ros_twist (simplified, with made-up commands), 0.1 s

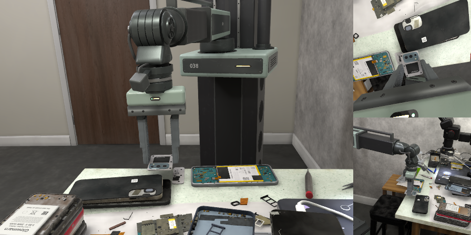R 772 107 43, 0 0 -100, 38 -93 0, 49. Camera 1273 392 303, -86 -42 -29, -42 91 -5

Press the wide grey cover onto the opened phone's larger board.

twist: {linear: {x: -0.059, y: 0.203, z: 0.000}, angular: {x: 0.00, y: 0.00, z: 0.00}}
gripper: {position: 0.041}
